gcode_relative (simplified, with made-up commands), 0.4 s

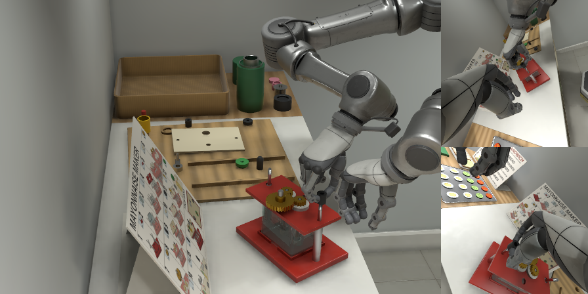R 603 -54 177, 2 -2 -100, 100 2 2, 5, tips 17 36 122, 19 66 123, 7 48 68, -11 46 61. L 653 117 248, 0 0 -100, -6 100 0, 14, tips 16 -35 134, 25 -66 135, 6 -66 135, -11 -66 131. Base. Camera 1401 765 925, -49 -72 -49, -83 56 0

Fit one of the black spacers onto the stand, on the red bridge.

T1 G91 G1 X0.0 Y-0.1 Z-9.3 A-0.3 B-0.4 C0.0 S0.0
T2 G91 G1 X0.0 Y0.0 Z0.0 A0.0 B0.0 C0.0 S14.2
